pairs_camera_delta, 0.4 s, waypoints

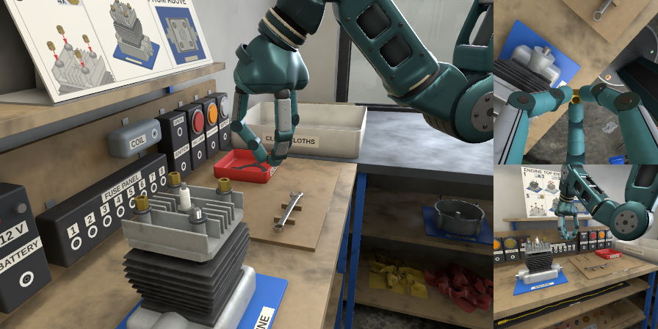R 35 -16 510, 3 93 38, 97 6 -22, 8, tips 0 -13 152, 11 6 152, -10 6 152. Base. Camera 1231, -4 -93 -37

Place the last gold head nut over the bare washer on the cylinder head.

position x=-57 y=+4 z=-79 rotation rx=-0.5 ry=-10.8 rz=-4.7 grip=-8 thumb thumb_x=+0 thumb_y=+7 thumb_z=-4 index index_x=-10 index_y=-6 index_z=-5 middle middle_x=+10 middle_y=-6 middle_z=-6 | base forward=+0 left=+0 turn_left=+0.0
